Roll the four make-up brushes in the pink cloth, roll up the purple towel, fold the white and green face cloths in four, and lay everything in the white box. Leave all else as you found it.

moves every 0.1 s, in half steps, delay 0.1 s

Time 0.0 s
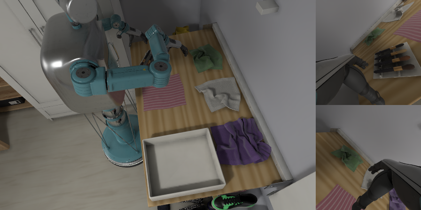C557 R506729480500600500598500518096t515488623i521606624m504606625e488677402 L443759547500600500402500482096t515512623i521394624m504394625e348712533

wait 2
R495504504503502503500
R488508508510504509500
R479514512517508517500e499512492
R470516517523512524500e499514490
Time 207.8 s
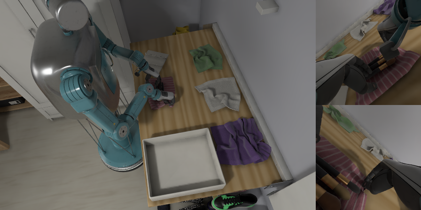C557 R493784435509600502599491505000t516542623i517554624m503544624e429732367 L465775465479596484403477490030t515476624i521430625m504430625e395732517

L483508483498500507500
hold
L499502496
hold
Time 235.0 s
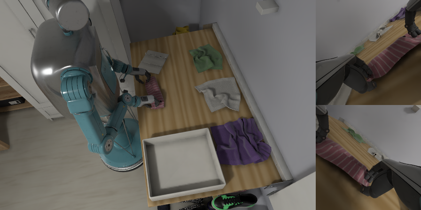C557 R466781431518597513595479523023t515528625i521565626m504566626e413731349 L454781480522597496405521478022t516472624i521435625m504434625e361727518

hold
R498500501499500504500 L500500500499500504500
R498500501499500509500 L498498501499500509500
R498500501497500514500 L497498499497500514500
R497498499495500517500 L497498499495500517500
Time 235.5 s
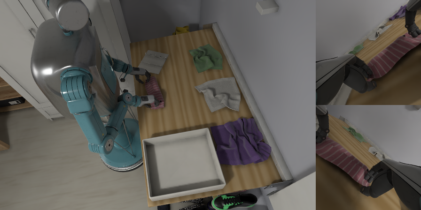C557 R466781431511599511596486523023t515528625i521565626m504566626e414731349 L453781479515599495404514477022t516472624i521435625m504434625e362727519

R495498498496500518500 L496500499496500518500
R493500498498500518500 L494500500498500518500
R491500499497500516500 L493500498497500516500
R491500499497500514500 L491500499497500514500
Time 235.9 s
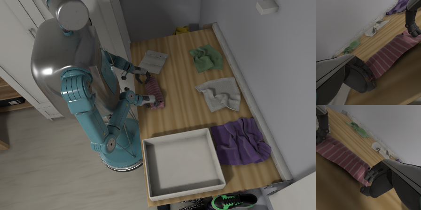C557 R464781430499600509597499523023t515528625i521565626m504566626e416731350 L451781479503600492403501477022t516472624i521435625m504434625e366728520

R489502500497500514500 L491500499497500514500
R489504500497500516500 L489502498497500514500
R487504498497500516500 L486502497497500514500
R486502497497500514500 L486504497497500514500
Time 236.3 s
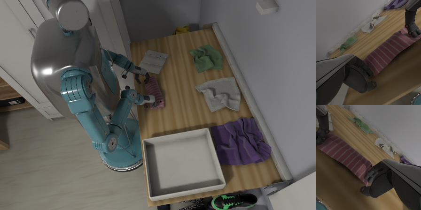C557 R461782430490599507597508523023t515528625i521565626m504566626e418731351 L449782479494599490403492477022t516472624i521435625m504434625e367728520

R484502497497500510500 L487504498498500511500
R485502499498500507500 L487502498498500507500
R484502497 L484500497499500504500e496496508
R483500495 L482500498
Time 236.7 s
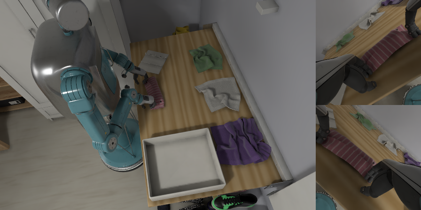C557 R458782430485599506596514523023t515528625i521565626m504566626e417731351 L445782478489599489404486477022t516472624i521435625m504434625e367728521

R482498496 L485498499
R482496498 L486496497
R489494500 L490494497
R496494499 L495494498
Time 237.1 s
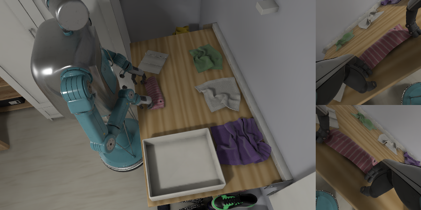C557 R455781429485599506596514523023t515528625i521565626m504566626e415731350 L443781478488599489404486477022t516472624i521435625m504434625e365727522

R498492501 L500492500
R500490500t500499500i500501500m500501500 L500490500t500501500i500499500m500499500
R500488500 L502488499
R503488501i500502500m500502500e510498499 L502488499t500502500i500498500m500498500
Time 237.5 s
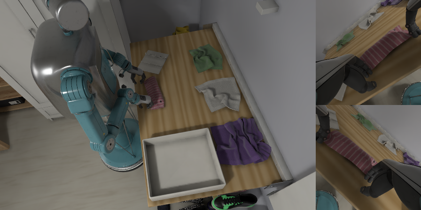C557 R455779429485599506596514523024t515527625i521566626m504566626e415731350 L442779478488599489404486477023t515472624i521434625m504434625e365727522

R503486501 L504486499497500499500
R503484501503500501500t501499500i500502500 L504482499t500502500i500498500m500498500
R504482501t501498500m500501500 L504480499
R505480502 L506482500t500502500i500498500m500498500
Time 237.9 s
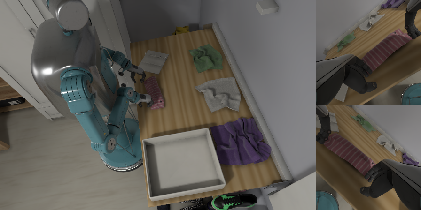C557 R455775429484599507596514523027t515526625i521568626m504568626e417731350 L443775477489599488404486478027t515474624i521432625m504432625e366727522

R505482502i500501500m500502500 L506484500498498501500
R505488502 L504488501
L502494499
L502498499
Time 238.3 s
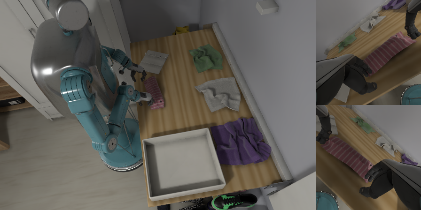C557 R456773430484599507596514523029t515525625i521569626m504570626e418731351 L444773477489598487404486477030t515475624i521431625m504430625e367728522

R500498500
hold
hold
R508500510503502503500 L509500497498500501500
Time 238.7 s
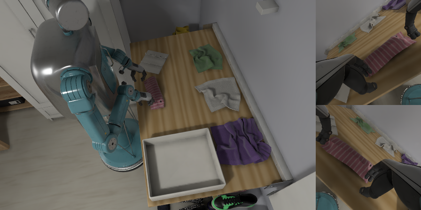C557 R456773430484599507596514523029t515525625i521569626m504570626e418731351 L444773477489598487404486477030t515475624i521431625m504430625e367728521

R514500521506502506500 L521500493494498502500
R524500532507500508500 L532500489489496504500
R528502537508498510500 L535502485487496505500
R527502539508500510500 L538502487487496505500
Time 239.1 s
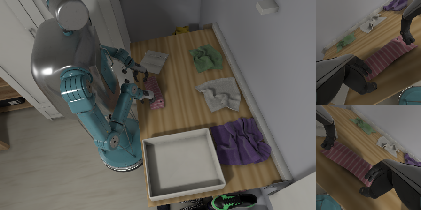C557 R461773437478597512595519524029t515525625i521569626m504570626e421732356 L451773474486597479405481476030t515475624i521431625m504430625e372730519

R524502536508500510500 L534502488489496504500
R520502531507500508500 L528502488489496504500
R517502524506500506500 L524502491491498503500
R512502517506500504500 L519504493494498502500
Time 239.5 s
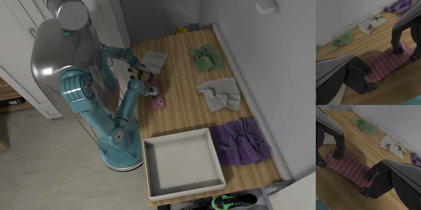C557 R464774443472595517594523525029t515525625i521569626m504570626e425733362 L457774472484595472406477475030t515475624i521431625m504430625e378732517

R508504512 L511504496
R504506505503500501500 L503506497498500501500
R501508502 L500508500
R500512500 L500512500
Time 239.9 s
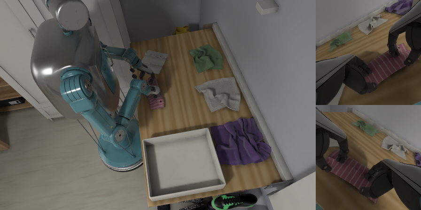C557 R465775444471594518594524525029t515525625i521569626m504570626e425733363 L457775471484594471406476475030t515475624i521431625m504430625e379732516

R500514500 L500514500
R498514501 L497512499
R497510499 L498510501
R497508499
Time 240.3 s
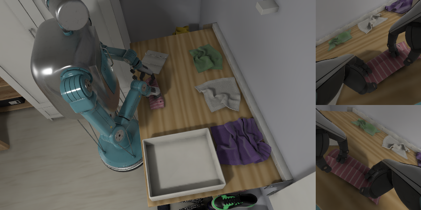C557 R465777444472594518594523525028t515525625i521569626m504567624e425733363 L457777471484594471406476475030t515475624i521431625m504430625e378732516

L500502500
hold
Rm499504502
Rm499505502
R495506498 L500502500
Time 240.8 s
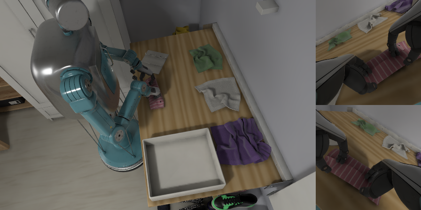C557 R465777444472594518594523525028t515525625i521569626m504567624e425733363 L457778471484594471406476475030t515475624i521431625m504430625e378732516

R492510496499498503500m499506502 L496504499500498500500
R490512495 L493504498
R488514496497500503500m500507503 L493504498
R488516496 L493506498
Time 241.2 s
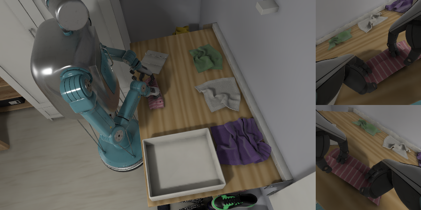C557 R464777444471594518594524526027t515525625i521568626m504566623e424733362 L456778471484594470406476475030t515475624i521431625m504431625e377732516

R490518495i500501500m500509504 L492506501m500500501
R485520495m499510505 L491508499
R483522493m499511505 L491508499m500499501
R485522493m499514506 L489510500
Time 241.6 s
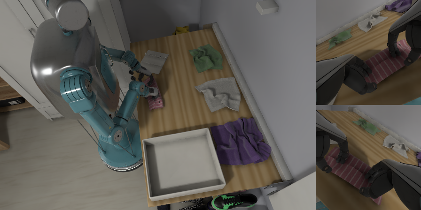C557 R462778444472594518594523525026t515525625i521569625m504563623e423733362 L455779471485594471406477475029t515476624i521431625m504433625e375732516

R485524493m499516506e497500492 L489512500m500497501
R485526493m499517507 L491510499
R485528493m499520507 L490510497
R485530493m499522507 L489512498m500495502
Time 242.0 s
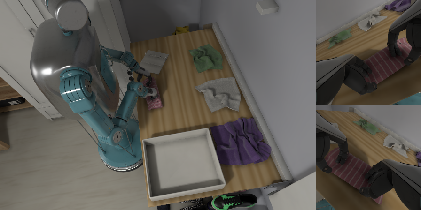C557 R459778444472594518594523525024t515525625i521568625m504560622e422733361 L452780471485594471406477474028t515476624i521431625m504434624e373731516

R485528493m499525507 L489512498
R487528492m499527507 L489512498499500504500m499494502e496498506
R485528493m499528507 L489514498m499493502
R485530493m498528507 L489514498
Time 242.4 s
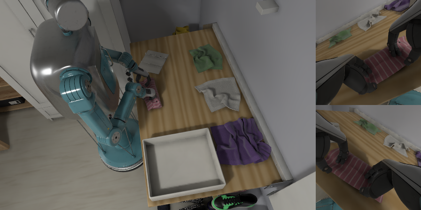C557 R458778443473595518594522525026t515525625i521569625m505563623e420733360 L450780470485595471406478474028t515476624i521431625m504434625e372731516

R485530493m498529507 L489514498m499492502
R485530495m498530507 L489514500m499492502
R485532495m498530506 L487514500m499492502
R483532493m498530505 L487514500m499492502
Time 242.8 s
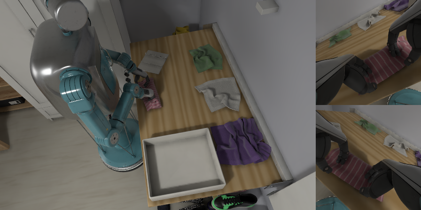C557 R456778443474595518595521525028t515525625i521569625m504566626e419733359 L447781470485594471406477474031t515476624i521431625m504428626e370730516

R483532493m498530504 L491506499
R483532493m498529504 L491504499m500498501
R485532493m498528503 L489504498m500500501
R485532493 L489504498
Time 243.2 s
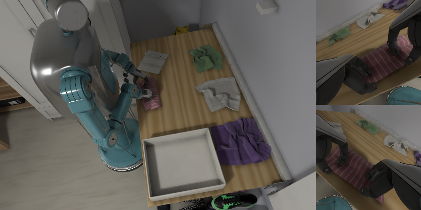C557 R453778442475595519595520525031t515525625i521569625m504572627e417733358 L445781469484594471406477474032t515476624i521431625m504426626e368730517

R483534493 L489504498m500501500
R483534493m498520502 L489504498m500502500
R483532493496498512500m498516502 L489504498
R485528495m498510501 L489504500m500502500
